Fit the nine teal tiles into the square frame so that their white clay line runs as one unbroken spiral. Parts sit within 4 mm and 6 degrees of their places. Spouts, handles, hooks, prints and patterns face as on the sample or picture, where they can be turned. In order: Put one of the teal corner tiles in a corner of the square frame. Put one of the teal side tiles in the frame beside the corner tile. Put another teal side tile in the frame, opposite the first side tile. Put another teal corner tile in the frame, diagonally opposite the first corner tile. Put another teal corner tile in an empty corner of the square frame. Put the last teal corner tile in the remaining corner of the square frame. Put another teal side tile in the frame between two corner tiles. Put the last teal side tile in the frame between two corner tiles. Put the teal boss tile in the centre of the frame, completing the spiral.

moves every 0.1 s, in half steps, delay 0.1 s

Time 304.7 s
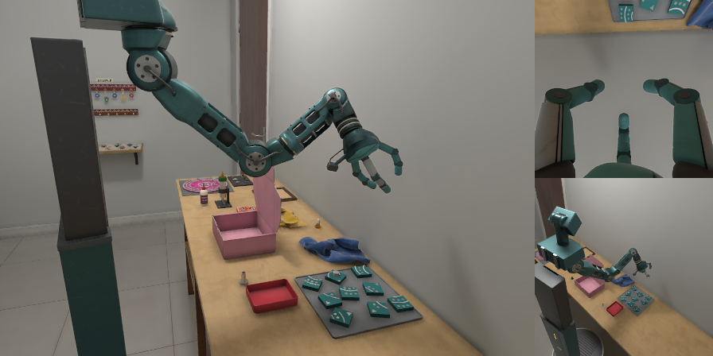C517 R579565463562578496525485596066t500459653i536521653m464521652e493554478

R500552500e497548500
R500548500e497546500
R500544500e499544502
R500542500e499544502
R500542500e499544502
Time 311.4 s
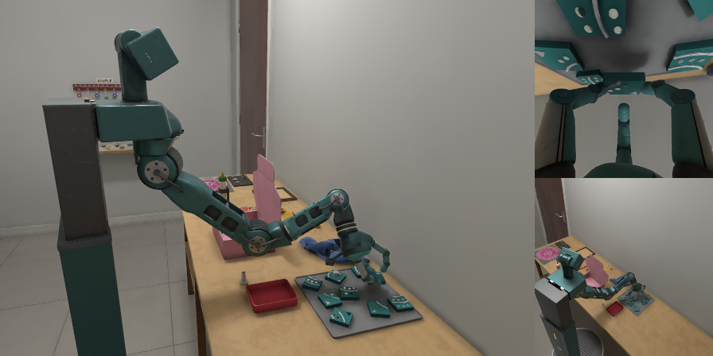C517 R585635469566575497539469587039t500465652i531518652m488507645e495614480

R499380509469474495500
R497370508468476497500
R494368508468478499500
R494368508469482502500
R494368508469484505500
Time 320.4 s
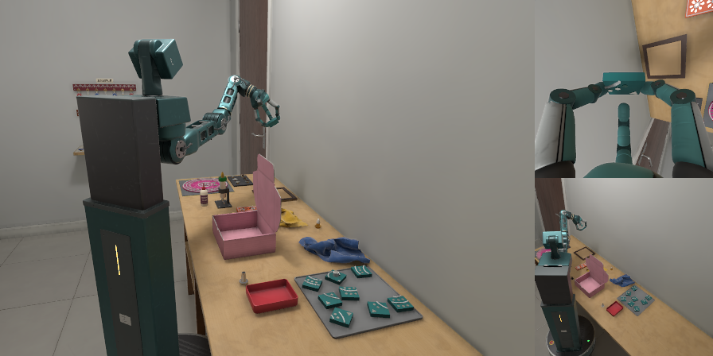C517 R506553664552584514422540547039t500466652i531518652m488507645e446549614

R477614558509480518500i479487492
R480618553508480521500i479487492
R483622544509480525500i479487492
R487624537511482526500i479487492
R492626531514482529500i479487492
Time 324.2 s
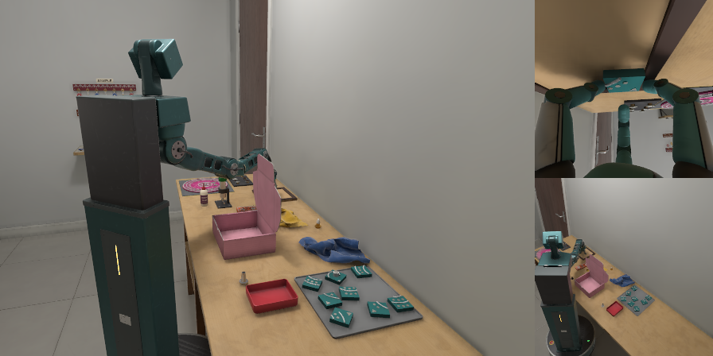C517 R496644687476578558408464511050t500460652i535520653m484509647e458594600

Rm485508505
R498500499m488507504
R493500498m493504502
R494496500m496502501
R498494501
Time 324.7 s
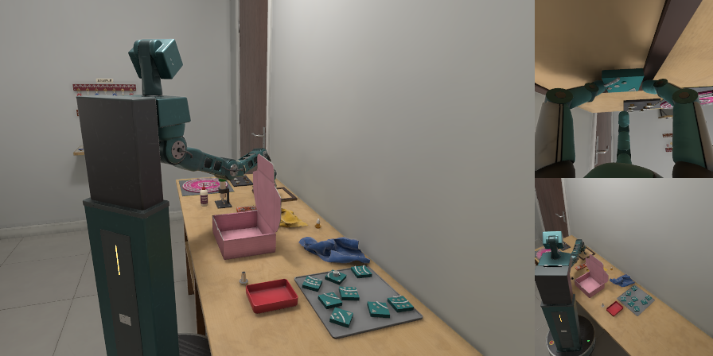C517 R495643687476578558408464511061t500461652i534520653m468519652e458595600

R500494500
hold
hold
hold
R504492493
R510484483500502500500
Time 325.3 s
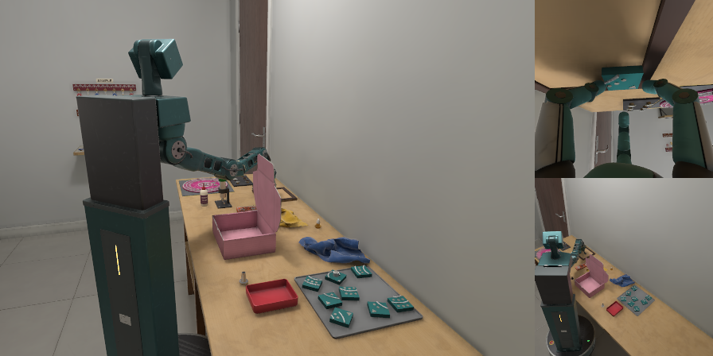C517 R495642687476578558408464511062t500461652i534520653m467519652e458595600

R518482462497508497500
R526488443496516495500
R535498430493526491500
R542504428493530490500
R539512439493530490500
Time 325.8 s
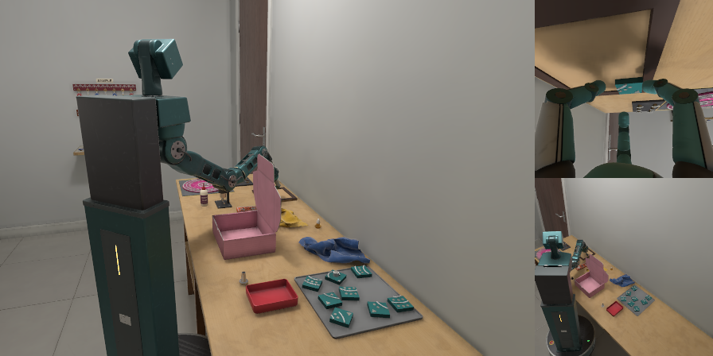C517 R502640674489581558408469526062t500461652i534520653m467519652e457605594

R530518452493526491500
R517520470494518493500
R504516484
R493510491
R488504495500500500500
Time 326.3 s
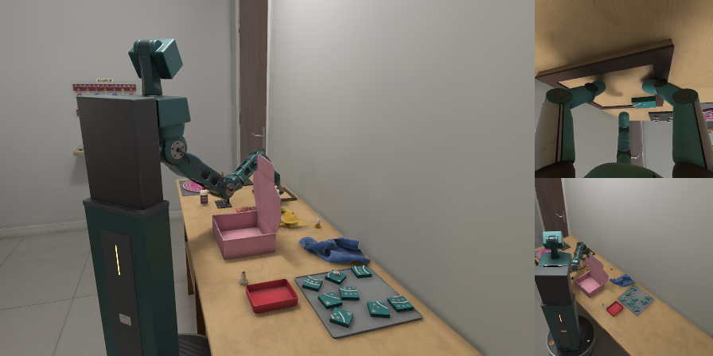C517 R508644664503583556412475541062t500461652i534520653m467519652e455612589

R480500495
R473500493
R468502490
R468502490
R470502490i504502501
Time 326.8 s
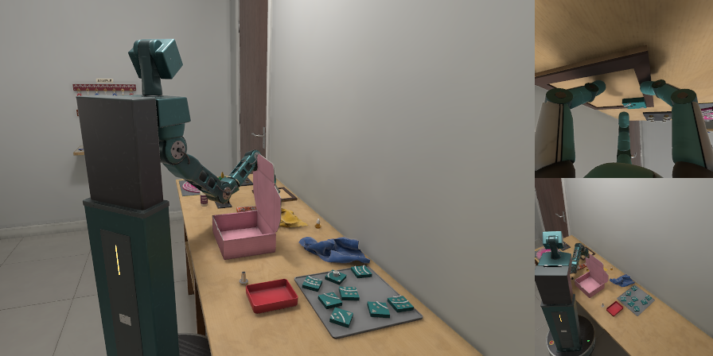C517 R502644662503583556412475542059t500461652i531518652m467519652e452616587

R473502493
R480502495
R488498495i501500500
R495492497
R500484500i499500500
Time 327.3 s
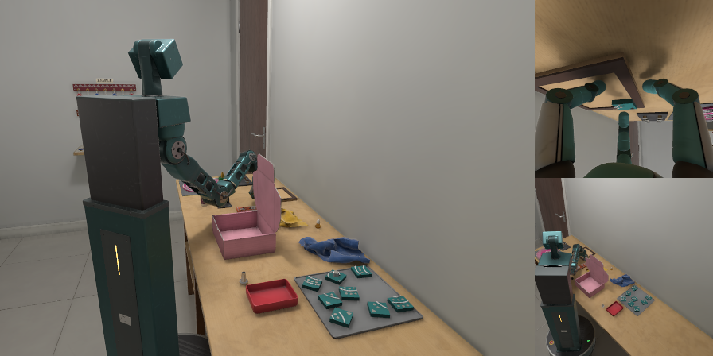C517 R497644661503583556412475542062t500461652i535520653m467519652e448620585

R505470503
R507462502
R505470503
hold
hold
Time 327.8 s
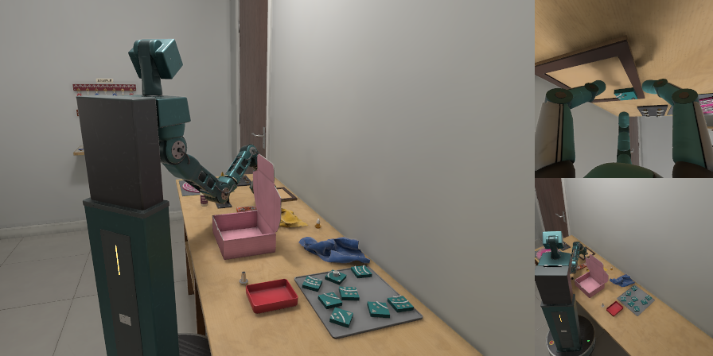C517 R497637661503583556412475541062t500461652i534520653m467519652e450617587

hold
R518504505
R534510509
R545518514
R547526514
R536528511
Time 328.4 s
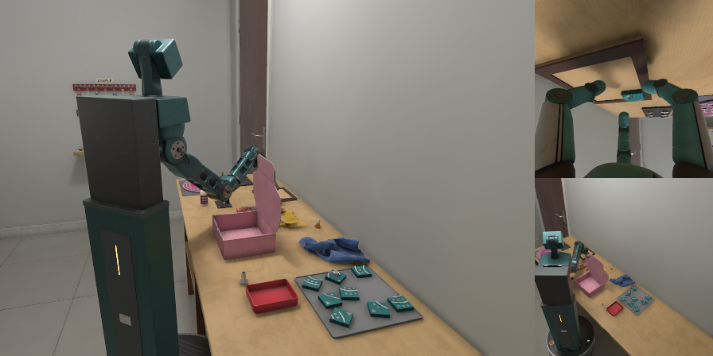C517 R503639663503583555412475541062t500461652i534520653m467519652e453614588

R520524505
R507516502
R501510502
R496506499
R493504498
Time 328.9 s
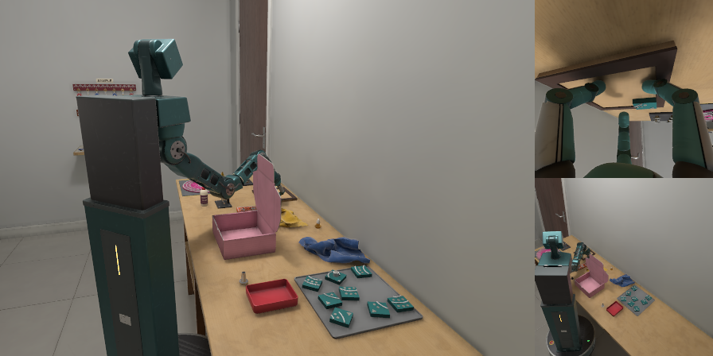C517 R509644665503583556412475541061t500461652i534520652m467519652e455612589

R489504497
R487502497
Ri503502500
R496500499i504502501
Ri505503501
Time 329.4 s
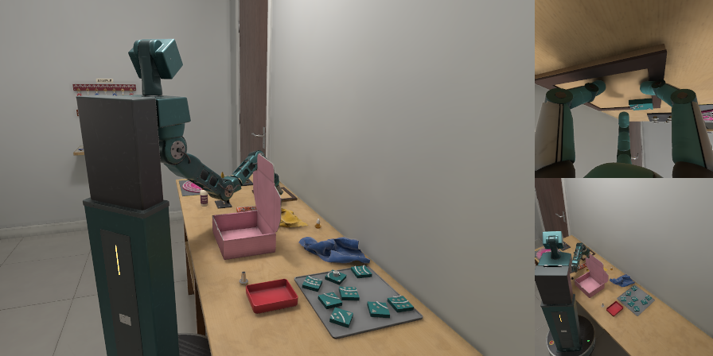C517 R507645664503583556412475542060t500461652i531518652m467519652e454614588

hold
Ri505503501
R501494502496498501500
R497488503492494502500i506503501
R481488505487488504500
R464494504483482505500i500500499
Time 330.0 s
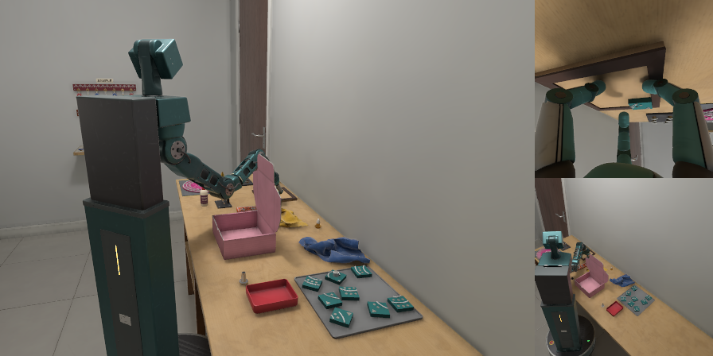C517 R506644664501585553412476540063t500461652i535520653m467519652e455612589

R449502502481480505500i498499500
R444508501483482507500
R452510499489490505500i498499500
R463510496494496502500
R474508495498498501500
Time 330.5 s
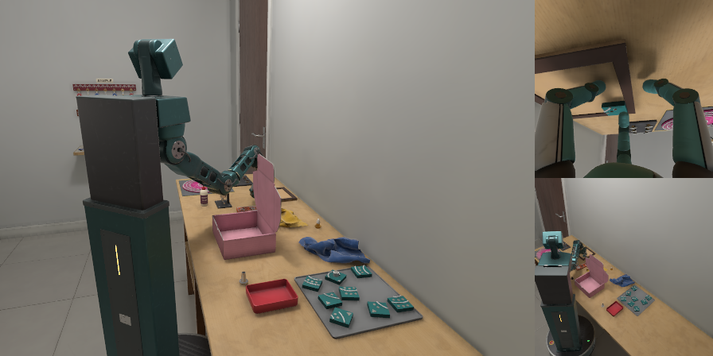C517 R494644664490591540408477531062t500461652i535520653m467519652e452610593

R480504495
R482504495
R479504493
R477504492
R475504490
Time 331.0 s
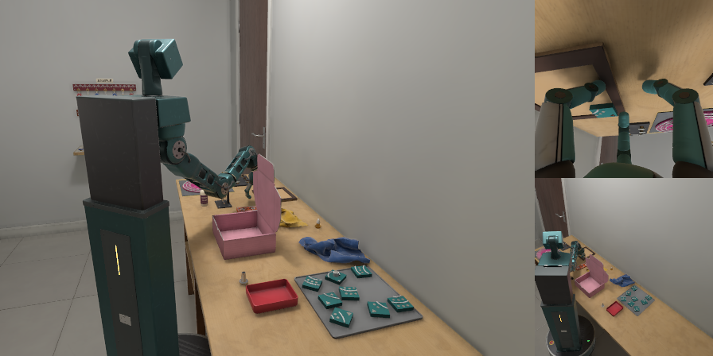C517 R488645663490591539407477530062t500460652i534520652m467519652e449613592

R472504489t500502500
R470504490
R473504493t500503500
R475506492
R480506495
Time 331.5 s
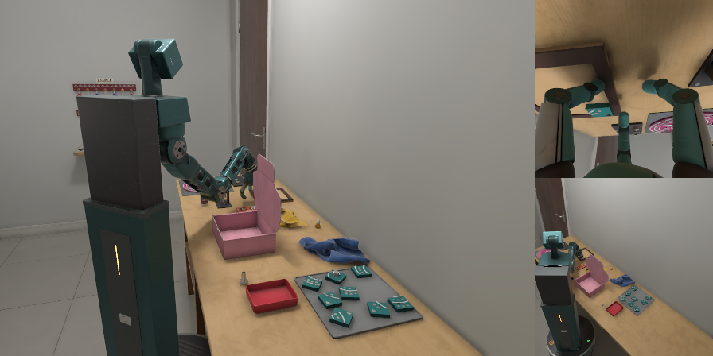C517 R482645661491591539407477530063t500459653i534520652m467519652e445617590

R484506496t500504500
hold
R493506498
Rt500505500
Rt500505499
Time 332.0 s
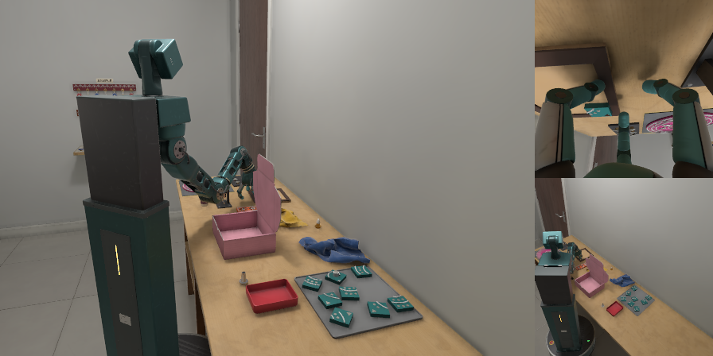C517 R480645660491591540407478530063t500459653i534520652m467519652e443618590

hold
R491506498
R486504496
R484504496
R489504497
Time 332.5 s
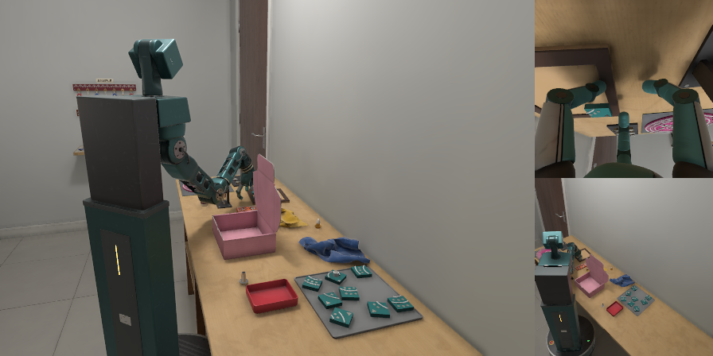C517 R478645659490591539407477530061t500461652i534520652m467519652e443619589

R498498499
R504490501
R509478504
R511470503t500499500
R509478502t500497500
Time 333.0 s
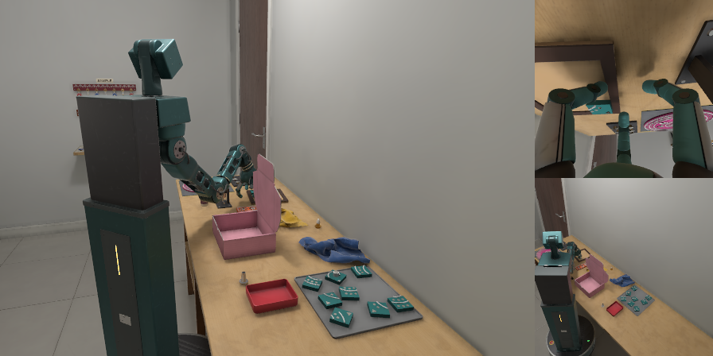C517 R478642660490591539408477530060t500464652i534520652m467519652e443618590

hold
hold
hold
R519472503508512492500t500498500i501501500m498501500
R542444503517526481500
R558420500526538474500m498501500
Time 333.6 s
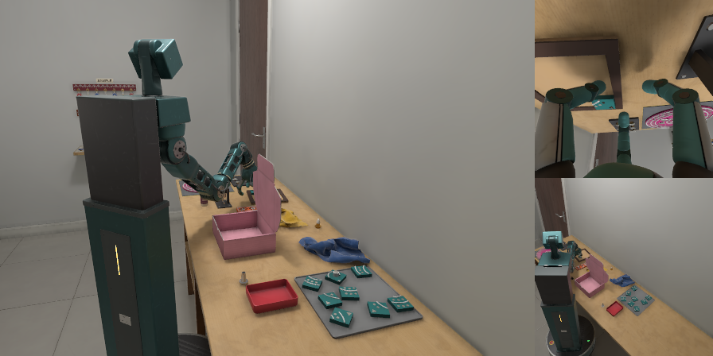C517 R481638660493591541408478533062t500461652i534520652m466519652e444616591

R563410495534544472500
R564404491541550474500
R560406485544552478500
R557408480548554480500
R552410477551554482500
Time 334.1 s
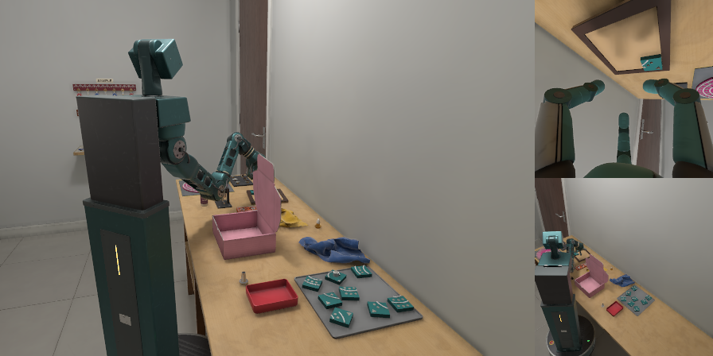C517 R498614659533571562424482562065t500459652i535520652m465520652e445616591

R548412472554552485500
R545412469558550486500
R544416465560550485500
R544416463558550486500
R541414460560548485500
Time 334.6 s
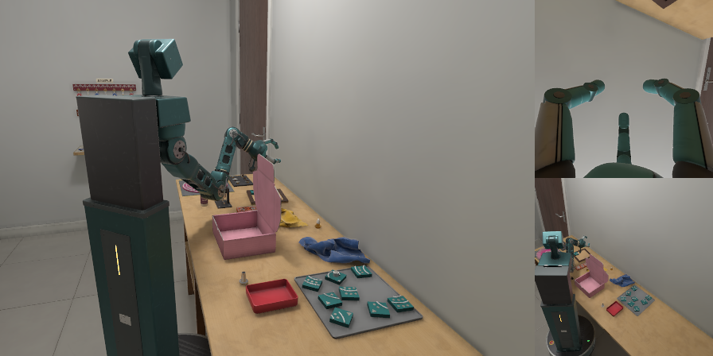C517 R512590651572531563453454576065t500459652i535520652m465520652e445616592

R539416454560546485500
R538418450563546487500
R538418450563544487500
R535418447562544485500
R534420443562544485500
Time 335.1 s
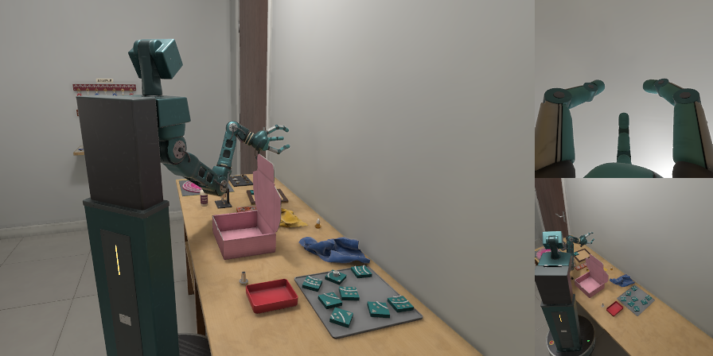C517 R523566638594492533474421555065t500459652i535520652m465520652e447610595

R533422441562544485500
R534422437562544485500
R532424435562542483500
R531428431564542482500
R530430427564542482500
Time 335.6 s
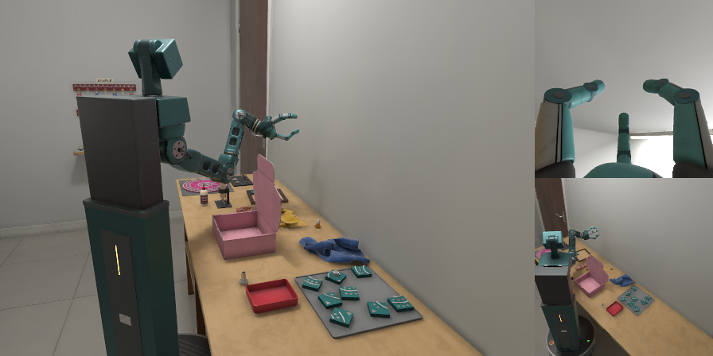C517 R532545621595473483475404513065t500459652i535520652m465520652e455597600

R529432424564542482500
R526436422564542482500
R526440420564540482500
R526446416563540480500
R525450412563540480500
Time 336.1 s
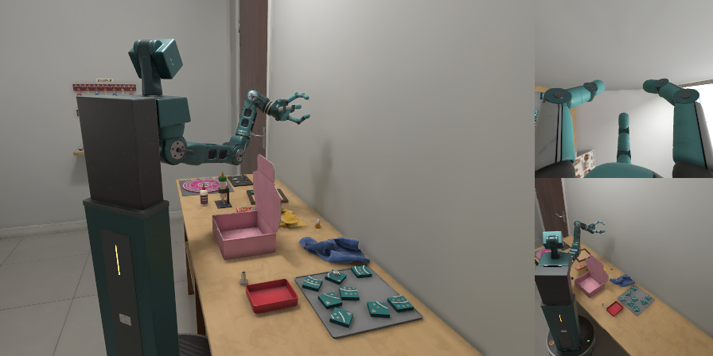C517 R539528599575484436457414472065t500459652i535520652m465520652e466576601

R524456408565540480500
R524462406564540478500
R523472402564540478500
R525482396563540478500
R529498388557540480500
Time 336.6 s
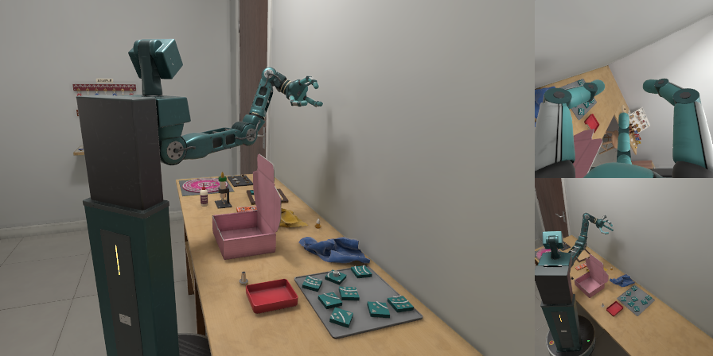C517 R545518574546518413429449452065t500459652i535520652m465520652e479554592

R532512383551540482500
R535526380544536486500
R537538380539532489500
R535550380536530494500
R534558385534526501500
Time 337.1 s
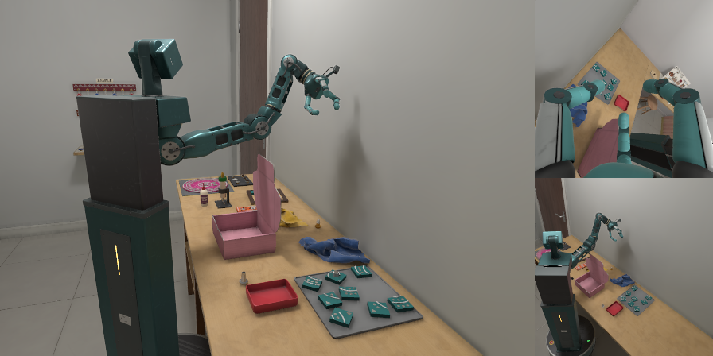C517 R553523543521552417408481465065t500459652i535520652m465520652e493546570

R533564387533520507500
R530568390534516509500
R526576393535512513500
R523582396533506516500
R520588401532500518500
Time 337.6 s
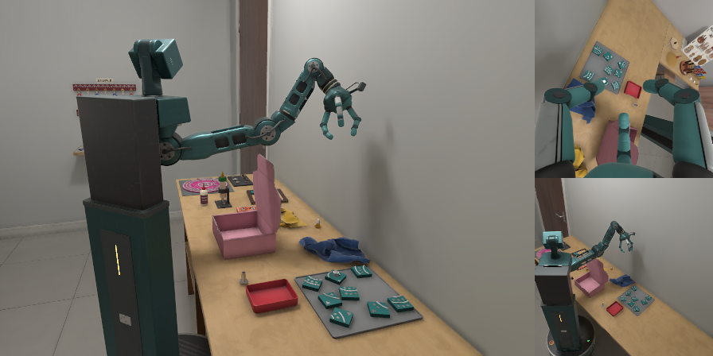C517 R560541514502576435404483478065t500459652i535520652m465520652e501545543

R516594406532494518500
R511600414531492516500
R506604417532490510500
R503608422530490504500
R500610425529492500500
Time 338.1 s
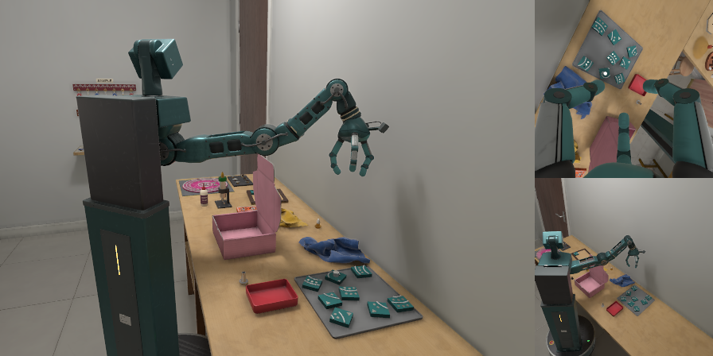C517 R564568490491591459408476468065t500459652i535520652m465520652e501550518

R497614430524492497500
R496618433519494495500
R495620439512496492500
R495620445504498491500
R495624452492498494500
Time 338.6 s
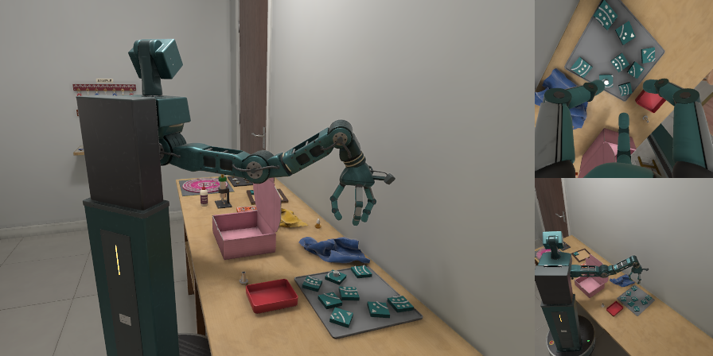C517 R563598473495597478410486459065t500459652i535520652m465520652e495568501

R496624457482498497500
R496618464477498500500
R494604471473496501500
R494582479475496501500
R494560485480496502500
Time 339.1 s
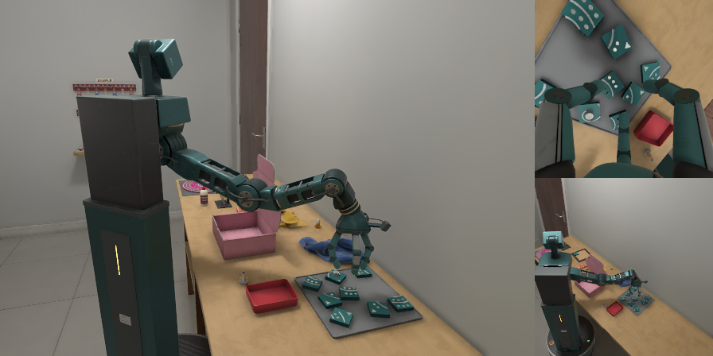C517 R562629461498593463411482459065t500459652i535520652m465520652e490590501

R496536493488498501500
R498520499
hold
R499502498
hold
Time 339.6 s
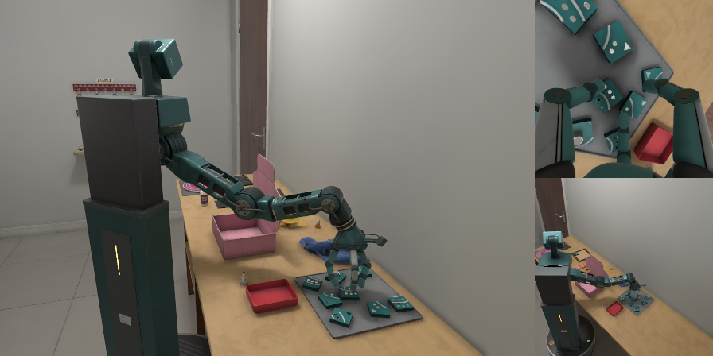C517 R561639459498589455411477460065t500459652i535520652m465520652e488597503

R500498500
hold
hold
hold
R501498502
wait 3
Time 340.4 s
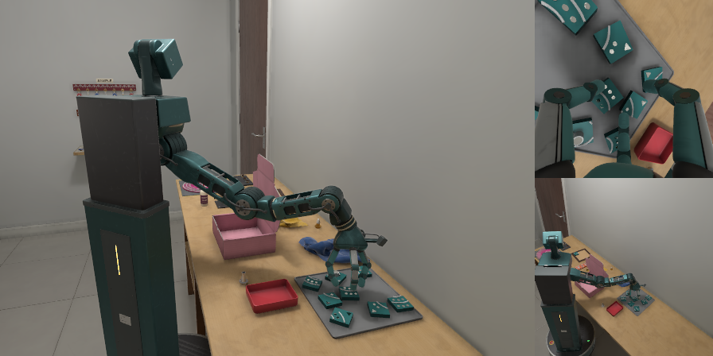C517 R562639459498589455411477460065t500459652i535520652m465520652e488596503

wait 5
R498500499
hold
hold
R500502500
hold
R500502500
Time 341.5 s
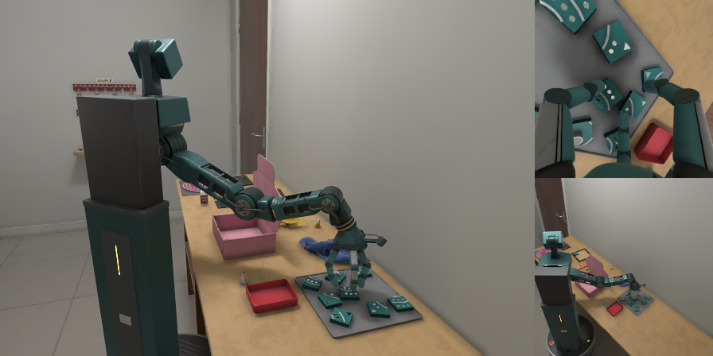C517 R561639459497589455411477460065t500459652i535520652m465520652e488597503

R502512501500498500500
R505524503
R507530502
R504530501
R502522499
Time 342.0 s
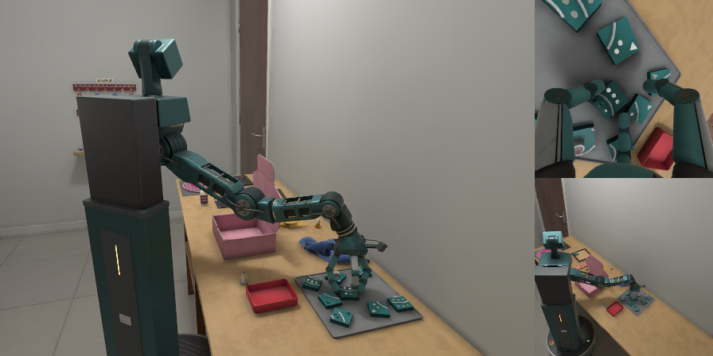C517 R562644459498589455412477459065t500459652i535520652m465520652e488597503

R500512500
R500504500
hold
Rt500499501
Rt500502501i498499500m502499500
Rt500507500i493496500m507496500
R498502501t500503499i496498499m504498499
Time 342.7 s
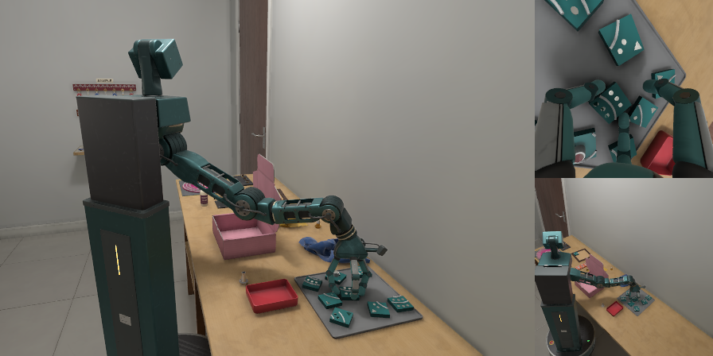C517 R563646459498589455412477459064t500460653i535520652m465520652e488597504

Rt500510498i488493497m512493497
Rt500515495i483490493m518489493
Rt500517495i481489493m520488492
R500498500t500518495i486492495m522487492
R500488500
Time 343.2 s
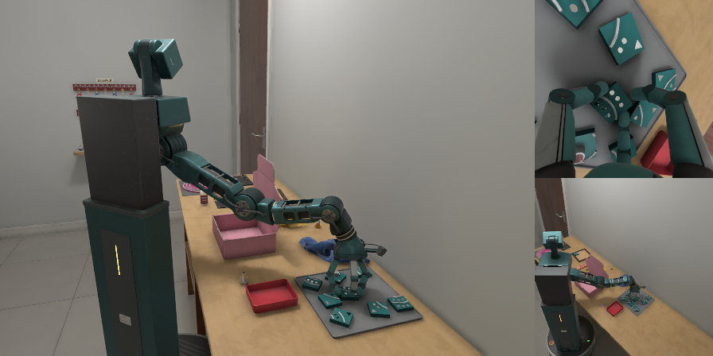C517 R562647459498589455412477459042t500465652i515509646m470518652e487597504

R500474500i498499500
R500462500
R500458500
R500472500
hold
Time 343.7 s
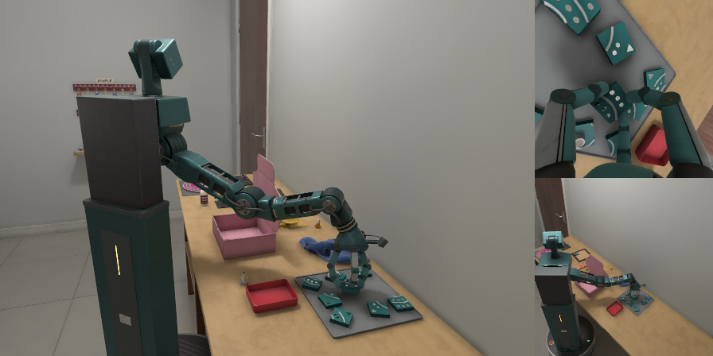C517 R562639459498589455412477459039t500465652i511506645m470518652e488596503

hold
R480476481501486502500
R457454456503470503500
R429458430505460503500
R411474413503454503500
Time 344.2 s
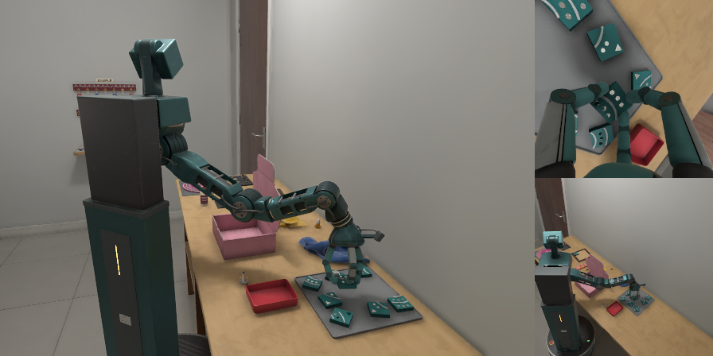C517 R557633453503590456419476447039t500465652i511506645m470518652e486597500

R401492405502450501500
R399504406502450501500
R403522411502452499500
R413534420501456498500
R436544443501464498500
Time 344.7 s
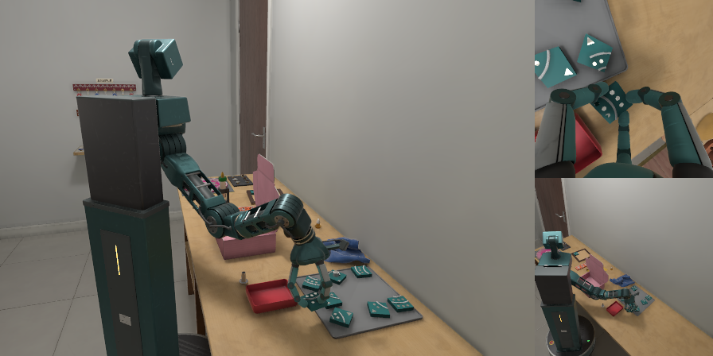C517 R532634430521590462449477417039t500465652i511506645m470518652e470602482

R459548464499472498500
R481544483
R495536495
R500526500500500500500
R500520500
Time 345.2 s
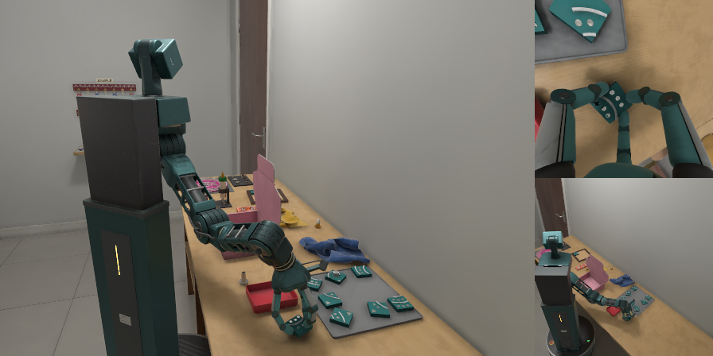C517 R525645423528590466463478410039t500465652i511506645m470518652e462604476

R500512500
R500508500t500513496m517490494
Rt500504499m506497499
Rt500499500m499500500
Rt500499500i501501500
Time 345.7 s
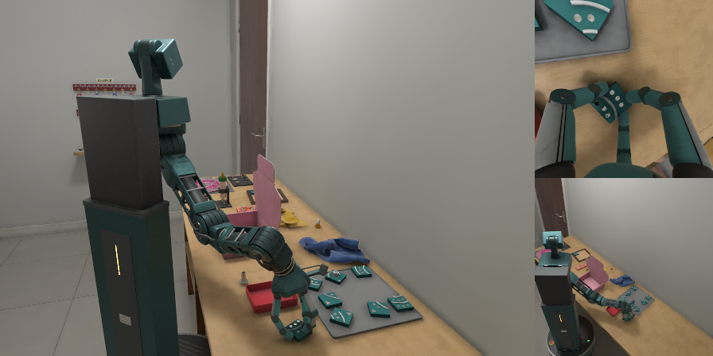C517 R525647423529590467463478410040t500464652i511506645m469518653e462605477

Rt500499500i502501501m499501500
Rt500498500i503502501m499501500
Rt500495500i508505502m496502500
Rt500495500i516509505m496502500
Rt500498500i517510505m498501500
